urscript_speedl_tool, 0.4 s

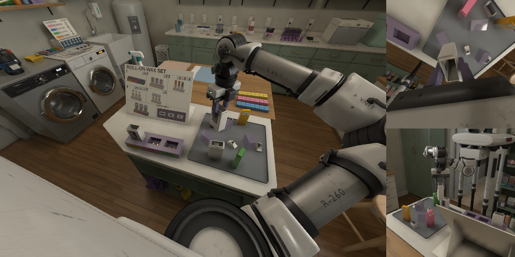R 106 336 402, 1 100 -1, 86 0 51, 38. Base. Camera 564, 0 74 68, 100 0 0

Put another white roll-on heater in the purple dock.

speedl(in_tool([0.105, -0.243, 0.000, -0.01, 0.01, -0.68]), a=5)
rq_move(194)
set_base([0.000, 0.000, 0.000])
